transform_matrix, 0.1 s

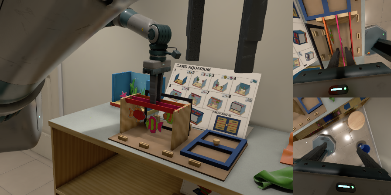R 419 -386 384, 0 -1 -100, 0 -100 1, 128. L 539 135 152, 0 0 -100, -81 -58 0, 22. Base. Camera 174 -728 423, 34 90 -26, 94 -34 5
right matrix: 1.000 0.001 -0.002 0.419 0.001 -1.000 -0.007 -0.386 -0.002 0.007 -1.000 0.384; gripper: 0.128
left matrix: 0.583 -0.812 -0.001 0.539 -0.812 -0.583 0.004 0.135 -0.004 -0.002 -1.000 0.152; gripper: 0.022
base: 0.000 0.000 0.000

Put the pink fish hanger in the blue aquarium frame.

right matrix: 1.000 0.001 -0.002 0.419 0.001 -1.000 -0.006 -0.386 -0.002 0.006 -1.000 0.384
left matrix: 0.583 -0.812 -0.002 0.539 -0.812 -0.583 0.005 0.135 -0.006 -0.001 -1.000 0.152; gripper: 0.000
